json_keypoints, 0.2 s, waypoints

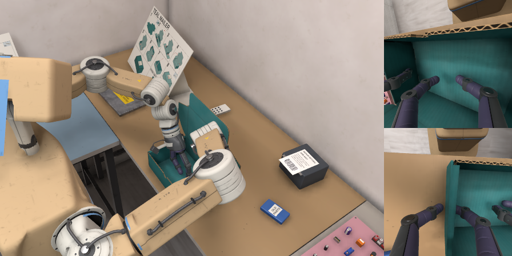R 445 -138 35, 1 9 -100, 9 99 9, 13, tips 0 -17 144, 0 12 142. L 457 -10 28, -1 -47 -88, 5 88 -47, 31, tips 0 23 146, 0 -25 147. Base. Camera -59 -659 1019, 47 56 -68, 78 -62 3
{"right": {"points": [444.4, -148.4, 154.1, 443.9, -154.2, 33.2, 446.9, -121.9, 36.0], "thumb": [0.0, -16.9, 144.0], "index": [0.0, 12.3, 142.4]}, "left": {"points": [458.9, 46.1, 134.3, 458.6, 12.8, 16.1, 455.9, -32.6, 40.1], "thumb": [0.0, 23.2, 145.6], "index": [0.0, -24.8, 146.8]}, "base": [0.0, 0.0, 0.000]}

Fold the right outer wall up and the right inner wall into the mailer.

{"right": {"points": [444.0, -153.6, 162.4, 444.1, -153.1, 41.4, 447.0, -122.2, 45.5], "thumb": [0.0, -16.7, 144.0], "index": [0.0, 10.1, 141.6]}, "left": {"points": [458.1, 46.8, 125.2, 457.9, 21.0, 2.9, 454.4, -40.5, 35.8], "thumb": [0.0, 41.3, 149.1], "index": [0.0, -24.8, 146.7]}, "base": [0.0, 0.1, 0.000]}
